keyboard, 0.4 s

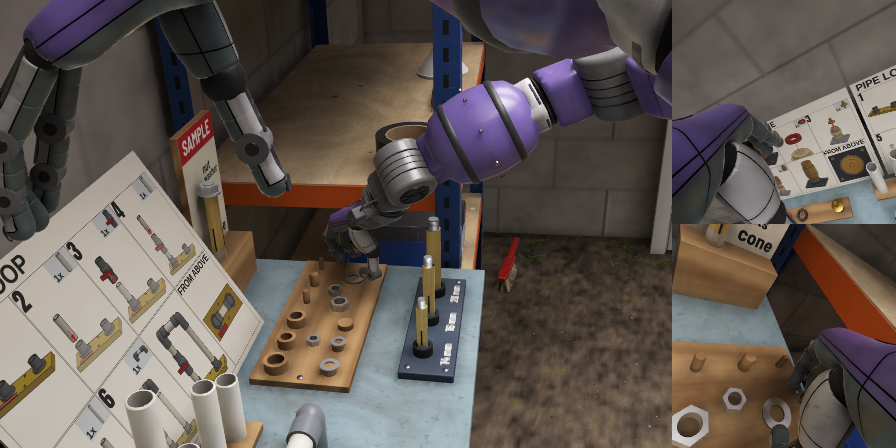R -16 583 983, -2 100 2, -60 -3 80, 26, tips 16 18 106, 16 75 108, 6 43 74, -10 40 66. L -102 148 345, 0 100 0, 100 0 8, 96, tips 15 12 123, 21 -106 124, 4 -106 125, -13 -107 122. Base. Camera 597, -3 45 89, 100 7 0

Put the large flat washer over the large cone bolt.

R> f14 w1 q1 x9 thumb 1 4 0 index 1 -6 0
